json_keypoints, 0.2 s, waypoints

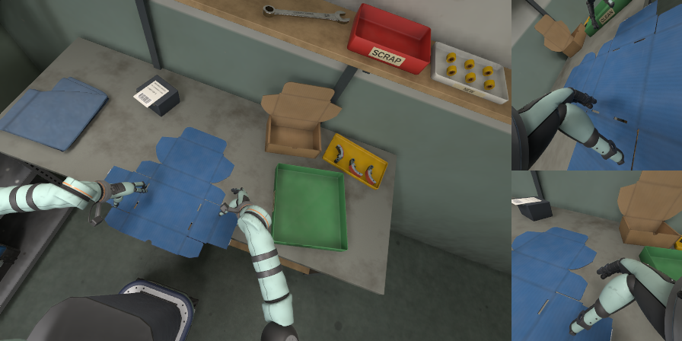R 579 -190 928, -12 55 -82, 97 -10 -21, 81, tips 13 -11 103, 18 89 104, 4 89 105. L 485 122 895, 0 7 -100, -82 56 4, 81, tips 13 11 103, 18 -89 104, 4 -89 105. Base. Camera 329 -245 1757, 43 0 -90, 32 -94 15
{"right": {"points": [593.3, -256.5, 1027.3, 529.7, -184.9, 939.2, 627.4, -195.4, 917.6], "thumb": [12.7, -10.7, 103.2], "index": [17.8, 89.4, 104.1], "middle": [3.7, 89.4, 105.1]}, "left": {"points": [485.7, 113.9, 1015.0, 443.8, 150.1, 897.2, 526.8, 93.4, 893.3], "thumb": [12.8, 10.6, 103.2], "index": [17.8, -89.4, 104.1], "middle": [3.7, -89.5, 105.3]}, "base": [0.0, 0.0, 0.000]}

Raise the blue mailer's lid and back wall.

{"right": {"points": [604.0, -274.7, 1020.5, 543.9, -186.8, 945.7, 640.9, -198.7, 921.6], "thumb": [12.6, -10.3, 103.3], "index": [17.8, 89.0, 104.3], "middle": [3.7, 89.3, 105.0]}, "left": {"points": [466.4, 94.7, 1011.7, 433.2, 137.5, 893.4, 506.7, 68.9, 890.7], "thumb": [12.7, 10.3, 103.3], "index": [17.8, -89.0, 104.3], "middle": [3.9, -89.0, 105.1]}}
